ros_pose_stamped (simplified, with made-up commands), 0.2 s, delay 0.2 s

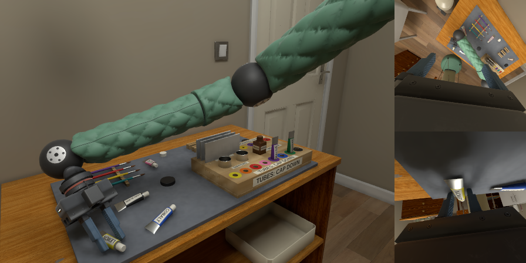R 696 0 28, -67 10 -73, -15 -99 0, 31. L 840 -35 625, 0 0 -100, 0 -100 0, 110. Camera 327 302 403, 44 -84 -31, -89 -45 -3
right_pose: {position: {x: 0.6959, y: 0.0004, z: 0.0280}, orientation: {x: -0.928, y: 0.069, z: 0.365, w: 0.028}}
right_gripper: {position: 0.0311}
left_pose: {position: {x: 0.8404, y: -0.0347, z: 0.6246}, orientation: {x: -1.000, y: 0.000, z: 0.001, w: 0.001}}
left_gripper: {position: 0.1100}

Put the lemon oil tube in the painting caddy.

right_pose: {position: {x: 0.6958, y: 0.0000, z: 0.0285}, orientation: {x: -0.928, y: 0.069, z: 0.366, w: 0.028}}
right_gripper: {position: 0.0251}
left_pose: {position: {x: 0.8406, y: -0.0347, z: 0.6244}, orientation: {x: -1.000, y: 0.000, z: 0.001, w: 0.001}}
